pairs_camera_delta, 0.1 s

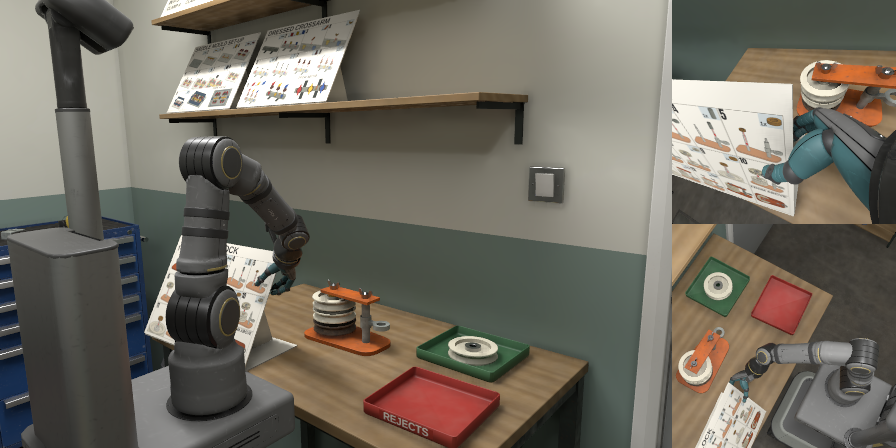R -174 155 1317, -74 58 34, 61 36 71, 40, tips 13 13 105, 18 65 105, 3 66 105. Base. Camera 574, -2 -98 -18

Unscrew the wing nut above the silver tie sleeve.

position x=+17 y=-11 z=-11 grip=-1 thumb thumb_x=+0 thumb_y=+0 thumb_z=+0 index index_x=+0 index_y=+0 index_z=+0 middle middle_x=+0 middle_y=+0 middle_z=+0 | base forward=+0 left=+0 turn_left=+0.0
